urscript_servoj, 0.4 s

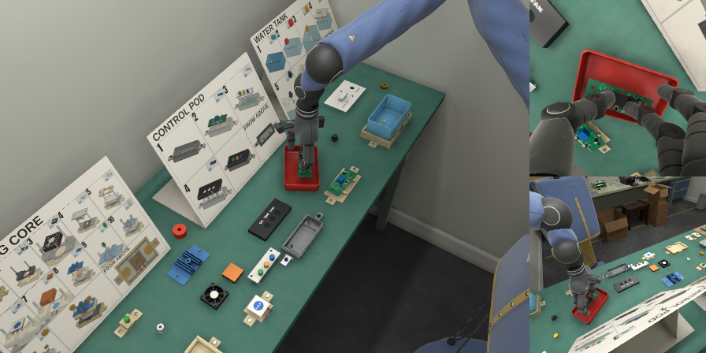R joints 128 36 -128 109 -68 24 -147, 740 -236 863, 1 0 -100, 57 -82 0, 35, tips 0 -15 176, 15 66 178, -15 20 179. Torso joints 469. Camera 488 703 1888, 24 -61 -75, -93 -37 0
servoj([2.2410, 0.6279, -2.2357, 1.9003, -1.1789, 0.4143, -2.5664])
rq_move(196)
set_thumb([0.000, -0.015, 0.176])
set_index([0.015, 0.066, 0.178])
set_middle([-0.015, 0.020, 0.179])
set_torso([0.469])

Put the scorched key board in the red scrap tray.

servoj([2.2185, 0.6266, -2.2380, 1.9021, -1.1683, 0.3912, -2.5601])
rq_move(221)
set_thumb([0.000, -0.008, 0.173])
set_index([0.015, 0.065, 0.179])
set_middle([-0.015, 0.011, 0.176])
